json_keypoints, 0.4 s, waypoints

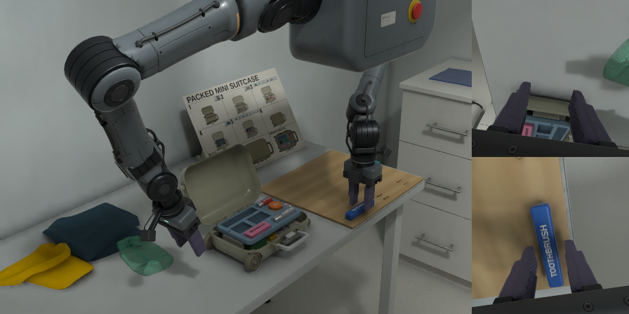R 112 -209 41, 0 0 -100, -100 -2 0, 37. L 208 329 117, 1 -37 -93, 100 3 0, 50. Base. Camera -732 1076 877, 66 -63 -41, -70 -71 -4
{"right": {"points": [111.7, -209.5, 161.1, 140.2, -208.7, 41.1, 83.1, -210.0, 41.1]}, "left": {"points": [207.0, 373.5, 228.6, 243.2, 330.1, 117.1, 172.9, 327.7, 117.3]}, "base": [0.0, 0.0, 0.000]}

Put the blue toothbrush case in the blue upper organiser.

{"right": {"points": [112.1, -209.8, 152.4, 129.1, -209.3, 32.4, 95.0, -210.0, 32.4]}, "left": {"points": [207.1, 373.4, 228.5, 243.4, 330.0, 117.0, 173.1, 327.6, 117.2]}, "base": [-0.1, 0.0, 0.000]}
